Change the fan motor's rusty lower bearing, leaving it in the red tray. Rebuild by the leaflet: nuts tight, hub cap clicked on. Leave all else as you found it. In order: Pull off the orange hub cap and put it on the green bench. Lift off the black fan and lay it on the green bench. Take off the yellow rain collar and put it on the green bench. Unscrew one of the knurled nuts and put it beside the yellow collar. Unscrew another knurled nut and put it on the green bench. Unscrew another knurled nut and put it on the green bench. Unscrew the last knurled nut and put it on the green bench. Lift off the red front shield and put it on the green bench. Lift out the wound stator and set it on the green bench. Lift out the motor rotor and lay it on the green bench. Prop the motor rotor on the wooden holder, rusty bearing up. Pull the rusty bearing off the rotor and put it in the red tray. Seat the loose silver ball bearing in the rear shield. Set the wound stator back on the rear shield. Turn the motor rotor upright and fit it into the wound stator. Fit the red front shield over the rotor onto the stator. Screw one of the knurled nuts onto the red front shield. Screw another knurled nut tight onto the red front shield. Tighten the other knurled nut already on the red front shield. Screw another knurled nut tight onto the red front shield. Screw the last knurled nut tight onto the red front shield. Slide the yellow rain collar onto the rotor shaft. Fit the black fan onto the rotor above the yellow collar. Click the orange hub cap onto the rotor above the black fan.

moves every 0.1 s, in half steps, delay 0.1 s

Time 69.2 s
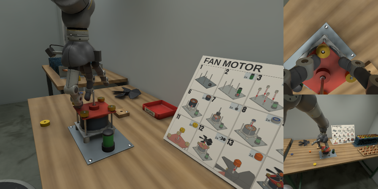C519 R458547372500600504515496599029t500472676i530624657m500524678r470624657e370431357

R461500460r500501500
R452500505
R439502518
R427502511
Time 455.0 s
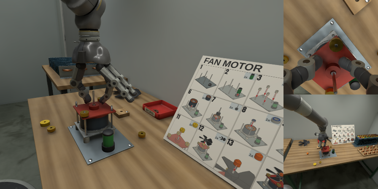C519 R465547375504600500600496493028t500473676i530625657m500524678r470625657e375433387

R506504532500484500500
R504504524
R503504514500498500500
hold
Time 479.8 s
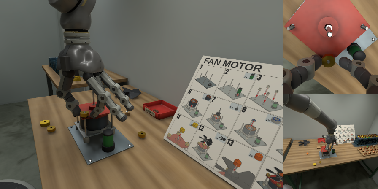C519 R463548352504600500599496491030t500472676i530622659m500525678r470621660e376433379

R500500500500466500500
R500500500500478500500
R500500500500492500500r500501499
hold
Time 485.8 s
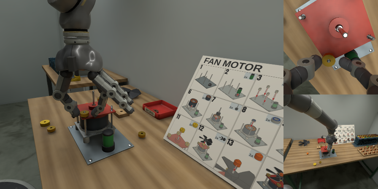C519 R463548352504600500600496508030t500472676i530623658m500525678r470624658e376433377

Rt500500501i500501499m500496500r500501499
Rt500499500
Rt500500499
Rt500500499m500496500
Rm500496501
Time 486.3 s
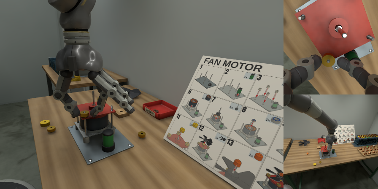C519 R463548352504600500600496508026t500471676i530624657m500521678r470625657e376433377

Rm500496500
Rm500495500
Rt500499500m500495500
Rm500499499
Rt500510497i500496503m500485493r500496504
Rt500516495i500493506m500476489r500493506
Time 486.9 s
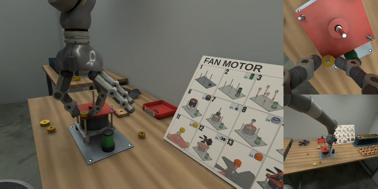C519 R463548352504600500600496508023t500471676i530624657m500517678r470625657e376433377

Rt500513496i500492506m500481492r500493506
Rt500513496i500492506m500480491r500492506
Rt500514495i500492506m500477489r500492506
Rt500515495i500492505m500475488r500492506
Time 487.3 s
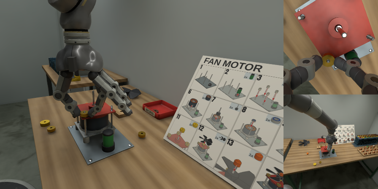C519 R463548352504600500600496508019t500473675i530615664m500515677r470616664e376433377

Ri500492505r500492505
R498500500500502500500t500518494i500492505m500472486r500492505
R498500500500514500500t500521492i500492505m500468483r500492505
R500498502500526500500t500523491i500492504m500464480r500492505
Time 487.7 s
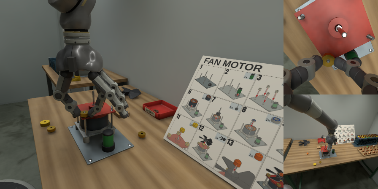C519 R463548352504600500600496503017t500474675i530605671m500515677r470606671e376433377

R500498502500528500500t500525489i500492504m500462477r500493504
R500500502500528500500t500526489i500493504m500461477r500496502
R500500504500530500500i500495503m500462478
R500498504500530500500r500498501
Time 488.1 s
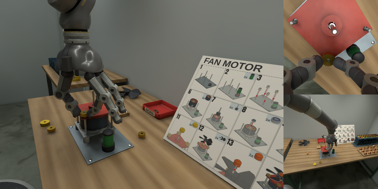C519 R463548352504600499598496481016t500474675i530596676m500514677r470599675e376433379

R500498504500530500500
R502498504500528500500
R502498506500516500500
hold
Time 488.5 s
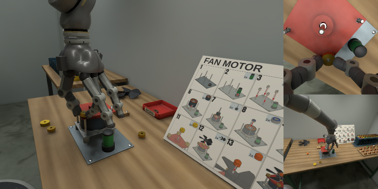C519 R463548351504600498593496464016t500474675i530595676m500514677r470598675e377434381

hold
R500500500
hold
hold
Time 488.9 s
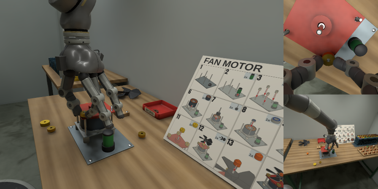C519 R462548351504600498593496464016t500475675i530595676m500514677r470598675e377434381

hold
R500500500
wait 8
Rt500513495m500480491
Rt500501500m500499500
Rt500498500m500501500
Rt500497500m500502500
Rt500497500m500502500
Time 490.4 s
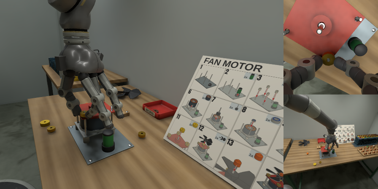C519 R463548351504600498593496464021t500472675i530595676m500516677r470598675e377434381

hold
hold
Rt500501500i500507497m500505500r500506497
Ri500517491m500507500r500515491
Rt500502500i500519489m500507500r500520487
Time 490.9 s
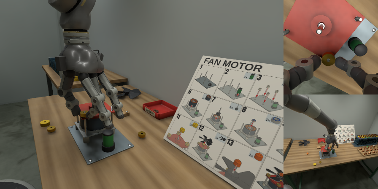C519 R463548351504600498593496464025t500471675i530598675m500519677r470601674e377434381

R500498502500492500500t500502501i500516489r500518487
R502498504500480500500i500512491r500512491
R502498506500474500500i500508493
R502498504502470500500t500501500i500505496
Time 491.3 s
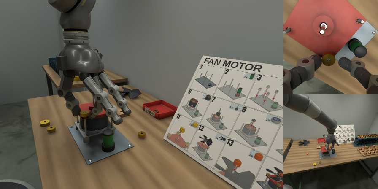C519 R463548352504600498597496476030t500472676i530619661m500525677r470622660e376433380

R502500502502470500500
R500500500500470500500
R500500500500470500500
R500500500500470500500
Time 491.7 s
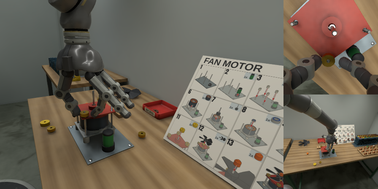C519 R463548352504600500600496496030t500472676i530622659m500525677r470622659e376433378

R500498500500478500500
R500498500500490500500
R500500500
hold
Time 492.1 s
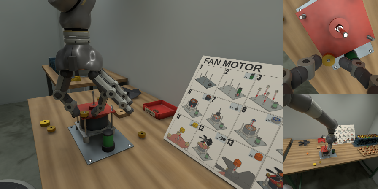C519 R463548352504600500599496510029t500472676i530622659m500525677r470622659e376433377

Rt500505500i500503497m500497501r500502498
Rm500496501
Rt500501500
Rt500499500m500495500
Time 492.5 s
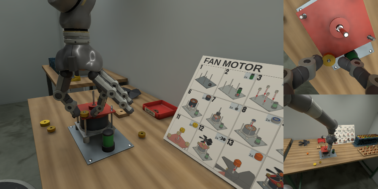C519 R463548352504600500599496510024t500474676i530624657m500521678r470624658e376433377

Rm500494500r500501499
Rm500494500
Rm500494500
Rt500503499m500498499
